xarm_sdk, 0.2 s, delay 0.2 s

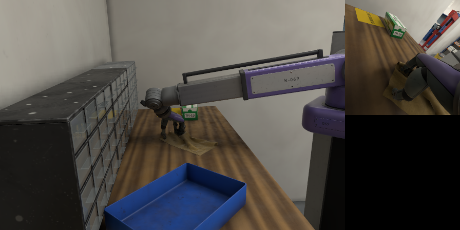R 288 -606 17, -8 -17 -98, -99 8 6, 56, tips 16 11 122, 20 81 124, 4 82 123, -12 77 120, -27 79 107. Camera 1093 163 423, -70 -66 -28, -68 73 -3
arm.set_servo_cartesian([287.8, -606.3, 17.4, 176.3, -10.1, -94.0])
arm.set_gripper_position(511)
arm.move_thumb(16.0, 11.0, 122.0)
arm.move_index(20.4, 81.5, 123.6)
arm.move_middle(3.9, 82.4, 123.1)
arm.move_ring(-12.5, 77.1, 119.9)
arm.move_little(-27.3, 78.6, 106.8)

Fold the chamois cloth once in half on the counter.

arm.set_servo_cartesian([289.8, -606.5, 31.4, 176.0, -10.1, -93.9])
arm.set_gripper_position(533)
arm.move_thumb(15.2, 9.6, 122.1)
arm.move_index(21.0, 84.0, 123.0)
arm.move_middle(3.9, 84.2, 123.1)
arm.move_ring(-12.5, 80.5, 119.9)
arm.move_little(-27.1, 81.1, 106.2)
